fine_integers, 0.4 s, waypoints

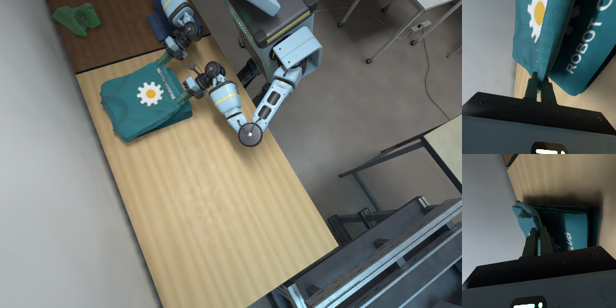R 503 -118 121, 82 0 -58, -58 2 -82, 7. L 507 108 121, 82 -1 -57, -57 0 -82, 8. Base. Camera 654 653 1005, -25 -24 -94, -88 46 12
50254,-11825,12123,-16324,16580,-8447,670,50698,10754,12064,-16382,16504,-8605,829,0,0,0

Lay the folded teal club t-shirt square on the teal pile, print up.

48160,-11866,10307,-15878,16162,-8973,620,48585,10772,10184,-15946,16073,-9021,702,9,-12,0
